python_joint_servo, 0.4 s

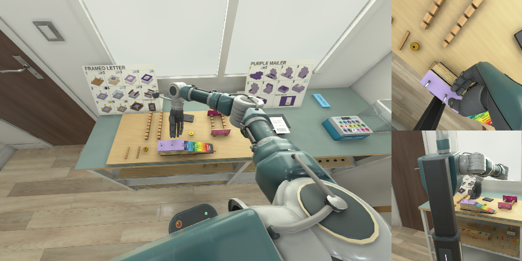R joints 66 23 -79 62 98 -91 48, 497 -23 897, -86 30 -41, 44 6 -89, 12, tips 15 34 125, 21 61 126, 4 61 126, -13 60 122, -28 62 109. Torso joints 757. Base. Head -18 56. Camera 123 -25 1466, 53 -17 -83, -31 -95 0
arm.servo_j([1.146, 0.405, -1.379, 1.086, 1.712, -1.583, 0.840])
arm.gripper.move(0.012)
arm.move_thumb(0.015, 0.034, 0.125)
arm.move_index(0.021, 0.061, 0.126)
arm.move_middle(0.004, 0.061, 0.126)
arm.move_ring(-0.013, 0.060, 0.122)
arm.move_little(-0.028, 0.062, 0.109)
torso.move(0.757)
base.move(0.000, 0.000, 0.000)
head.move(-0.319, 0.977)

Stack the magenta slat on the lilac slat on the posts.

arm.servo_j([1.210, 0.628, -1.388, 1.380, 1.485, -1.448, 0.910])
arm.move_index(0.021, 0.060, 0.126)
arm.move_ring(-0.013, 0.061, 0.122)
arm.move_little(-0.028, 0.063, 0.109)
